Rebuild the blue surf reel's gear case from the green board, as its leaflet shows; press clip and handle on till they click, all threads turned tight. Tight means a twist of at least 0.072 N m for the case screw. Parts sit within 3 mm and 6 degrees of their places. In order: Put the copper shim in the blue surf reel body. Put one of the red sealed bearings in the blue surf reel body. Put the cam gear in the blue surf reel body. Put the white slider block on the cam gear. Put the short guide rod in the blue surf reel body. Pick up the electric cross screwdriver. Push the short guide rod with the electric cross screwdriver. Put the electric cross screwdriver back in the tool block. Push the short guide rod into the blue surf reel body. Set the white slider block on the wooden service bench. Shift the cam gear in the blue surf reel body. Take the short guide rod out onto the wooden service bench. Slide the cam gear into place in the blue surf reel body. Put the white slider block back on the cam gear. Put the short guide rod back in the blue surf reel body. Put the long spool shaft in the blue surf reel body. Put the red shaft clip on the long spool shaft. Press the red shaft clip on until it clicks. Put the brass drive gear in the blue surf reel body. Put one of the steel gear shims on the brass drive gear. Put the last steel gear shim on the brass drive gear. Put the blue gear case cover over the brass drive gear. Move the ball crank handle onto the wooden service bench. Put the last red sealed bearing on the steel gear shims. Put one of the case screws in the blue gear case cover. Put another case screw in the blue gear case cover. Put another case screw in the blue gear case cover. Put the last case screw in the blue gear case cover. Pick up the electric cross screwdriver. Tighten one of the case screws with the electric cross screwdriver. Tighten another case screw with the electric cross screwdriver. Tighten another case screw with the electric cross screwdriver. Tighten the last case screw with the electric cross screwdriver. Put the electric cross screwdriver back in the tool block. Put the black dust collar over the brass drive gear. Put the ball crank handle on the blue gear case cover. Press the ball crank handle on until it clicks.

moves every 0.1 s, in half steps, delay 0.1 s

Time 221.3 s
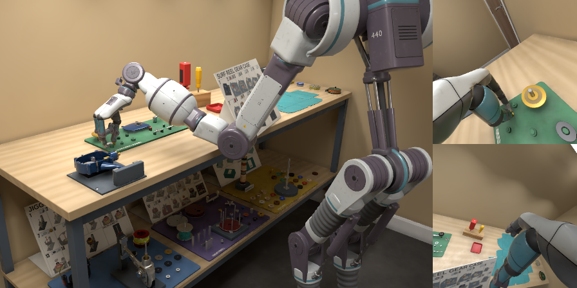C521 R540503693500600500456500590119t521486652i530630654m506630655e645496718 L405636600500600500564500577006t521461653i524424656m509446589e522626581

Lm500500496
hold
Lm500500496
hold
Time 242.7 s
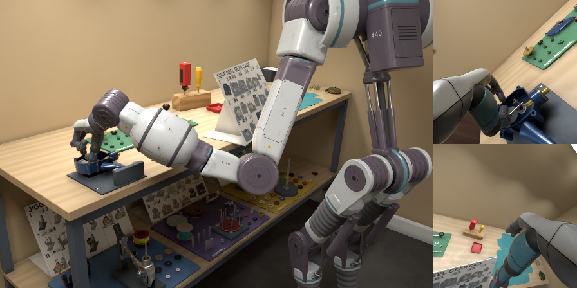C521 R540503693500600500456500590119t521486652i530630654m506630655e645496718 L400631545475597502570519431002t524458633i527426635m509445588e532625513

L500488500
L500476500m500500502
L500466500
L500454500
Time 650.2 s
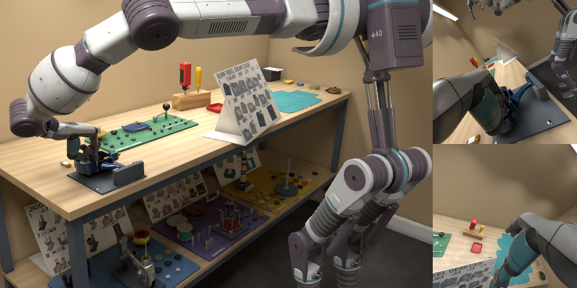C521 R540503693500600500456500590119t521486652i530630654m506630655e645497718 L408632541523595519445529422000t529446600i526440654m508446593e462520499

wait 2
L500494500
L500490502
L500492502
L500496502500504500500
L498496500500508500500
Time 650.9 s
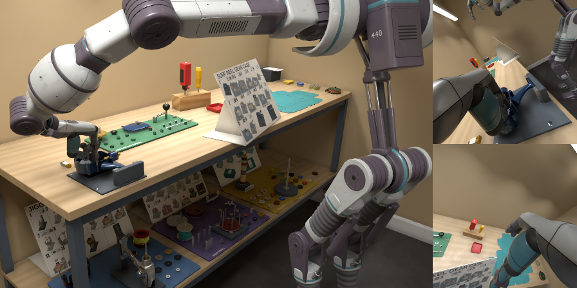C521 R540503693500600500456500590119t521486652i530630654m506630655e645497718 L408631541522596519445529422000t529446600i526441654m508446593e463519498

L498496502500510500500
L498496502502514500500
L500496502502518500500
L500494502500522500500
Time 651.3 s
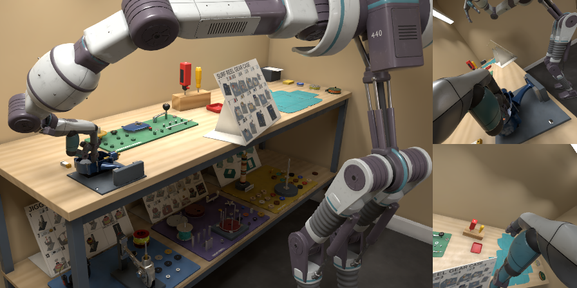C521 R540503693500600500456500590119t521486652i530630654m506630655e645497718 L408630541524595518439529427000t529446600i526441654m508446593e462520500

L501494504500526500500
L501494506500530500500
L501494504500532500500
L501492506500534500500
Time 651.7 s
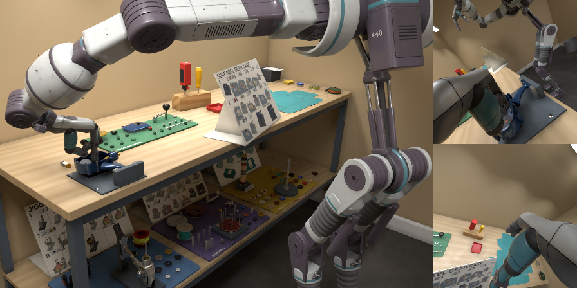C521 R540503693500600500456500590119t521486652i530630654m506630655e645497718 L408629541526595514426530440000t529446600i526441654m508446593e460523504

L501492506500534500500
L501494506500530500500
L503498506500524500500
L503498504500520500500
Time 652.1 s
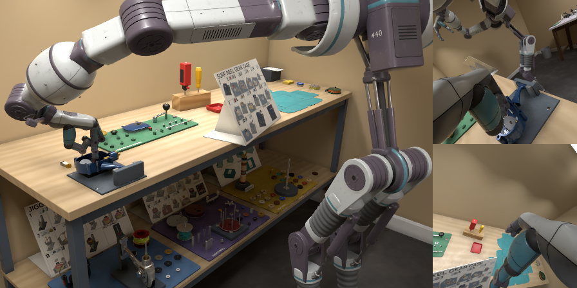C521 R540503693500600500456500590119t521486652i530630654m506630655e645497718 L409627542529595509413530460000t529446600i526441654m508446593e458525508

L501496504500520500500
L501496504500520500500
L503498504500520500500
L503500504500520500500
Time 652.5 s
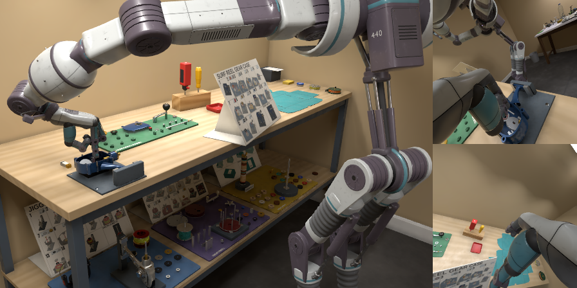C521 R540503693500600500456500590119t521486652i530630654m506630655e645497718 L409626543529595505408530474000t529446600i526441654m508446593e457526511

L503498504500520500500
L503498504500520500500
L503498504500522500500
L503498504500522500500
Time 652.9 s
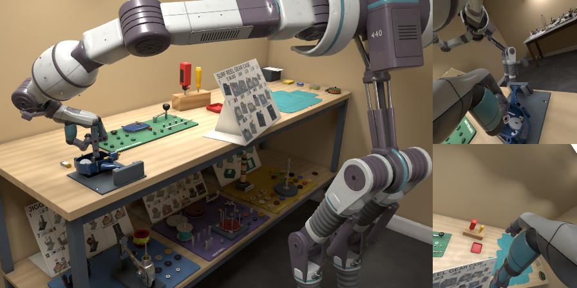C521 R540503693500600500456500590119t521486652i530630654m506630655e645497718 L410626543530596501405529490000t529446600i526441654m508446593e456527513

L503498504500520500500
L503500504500520500500
L503500504500520500500
L503500504500520500500
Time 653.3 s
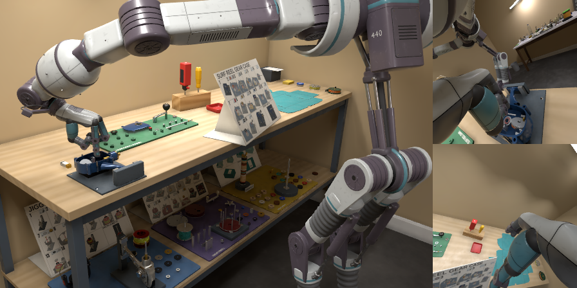C521 R540503693500600500456500590119t521486652i530630654m506630655e645497718 L410626544529596496405529505000t529446600i526441654m508446593e456527514

L503500504500520500500
L503500504500526500500
L505500505500534502500
L505500505500534502500
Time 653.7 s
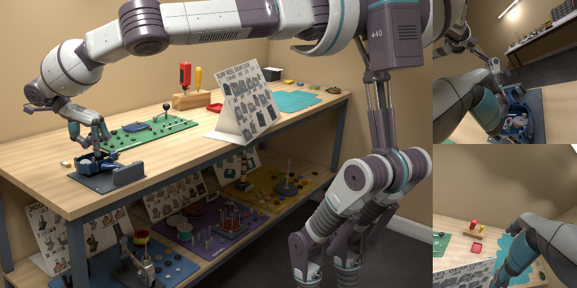C521 R540503693500600500456500590119t521486652i530630654m506630655e645497718 L411626544528596493406529519000t529446600i526441654m508446593e455527515

L505500505500532500500
L505500503500530500500
L505502503500528500500
L502502502500524500500
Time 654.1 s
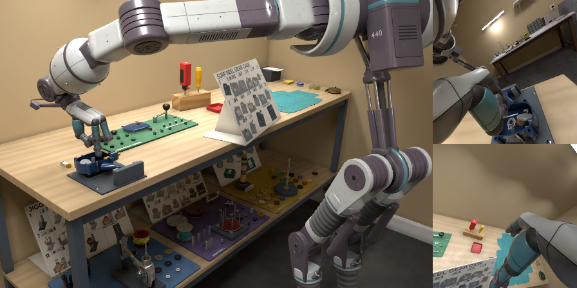C521 R540503693500600500456500590119t521486652i530630654m506630655e645497718 L412626545525596487414528542000t529446600i526441654m508446593e455527515

L502502502500520500500
L502500502500516502500
L502500500500512502500
L502500500502508500500
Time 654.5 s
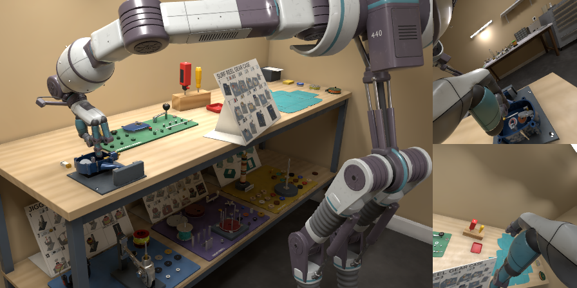C521 R540503693500600500456500590119t521486652i530630654m506630655e645497718 L412626545522596484421528555000t529446600i526441654m508446593e456526514

L500502500500506500500
hold
L500500502500500500500
hold
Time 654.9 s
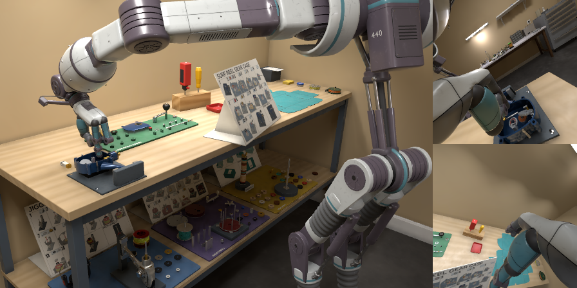C521 R540503693500600500456500590119t521486652i530630654m506630655e645497718 L412626545521596483424527559000t529446600i526441654m508446593e456526514

hold
hold
L500500498
L500500498500502500500
L497500496498504500500
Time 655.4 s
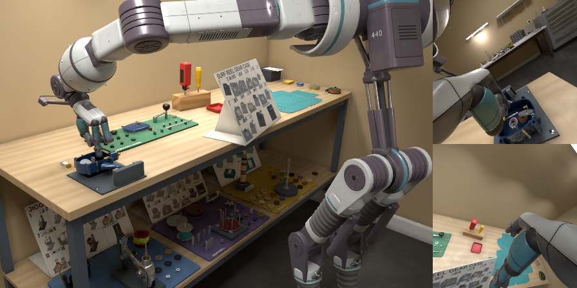C521 R540503693500600500456500590119t521486652i530630654m506630655e645497718 L412626545522596483424527559000t529446600i526441654m508446593e456526514

L495502495498504500500
L495502493498506500500
L494502491498506502500
L494504491496508503500
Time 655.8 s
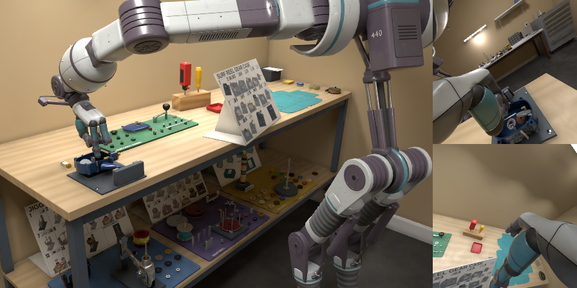C521 R540503693500600500456500590119t521486652i530630654m506630655e645497718 L411626544521596481426528562000t529446600i526441654m508446593e456526514

L494506491496508503500
L495508495496508503500
L495510495496508503500
L497512496496508501500
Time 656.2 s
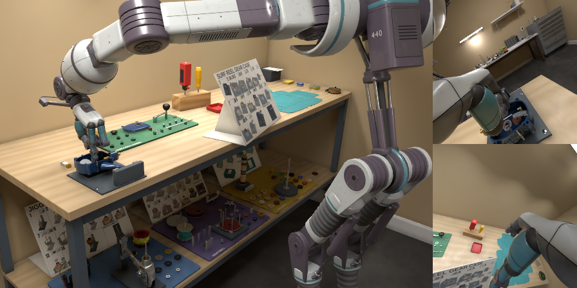C521 R540503693500600500456500590119t521486652i530630654m506630655e645497718 L410628542517596478429528565000t529446600i526441654m508446593e456526514

L499512496496508503500
L500514498496508503500
L500514498496508503500
L500512500
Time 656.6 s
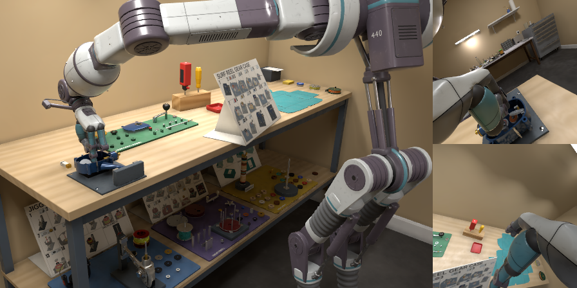C521 R540503693500600500456500590119t521486652i530630654m506630655e645497718 L409631541515596474433529568000t529446600i526441654m508446593e455527515

L500510500498504500500
L500508500498504500500
L500506500
L502506500
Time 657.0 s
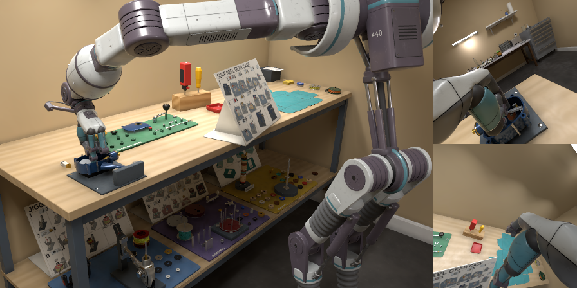C521 R540503693500600500456500590119t521486652i530630654m506630655e645497718 L409633541513595472435529570000t529446600i526441654m508446593e455528516

L502506500
L500506500e497496507
hold
L498502502i500499500
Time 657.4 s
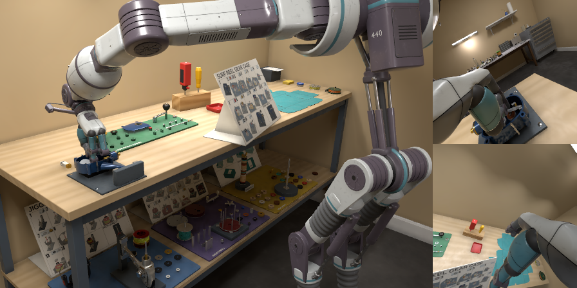C521 R540503693500600500456500590119t521486652i530630654m506630655e645497718 L410634541513595473435529570000t529446600i526441653m508446593e455528517

hold
L500500500
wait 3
L500502500
L500504500
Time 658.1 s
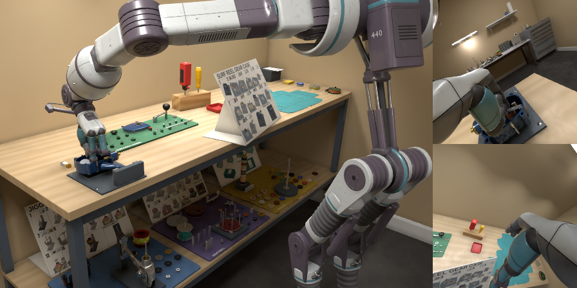C521 R540503693500600500456500590119t521486652i530630654m506630655e645497718 L409634541513595473435529570000t529446600i526441653m508446593e455528517

hold
hold
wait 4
L500502500
hold
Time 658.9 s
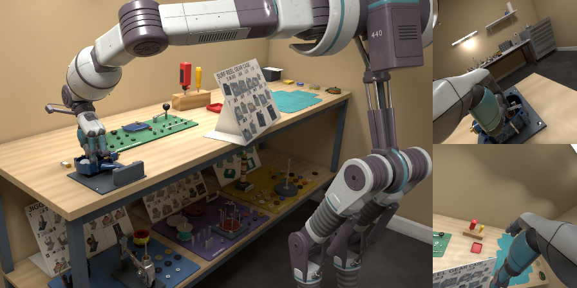C521 R540503693500600500456500590119t521486652i530630654m506630655e645497718 L409635541513595473435529570000t529446600i526441653m508446593e454528518

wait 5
L500502500
hold
hold
hold
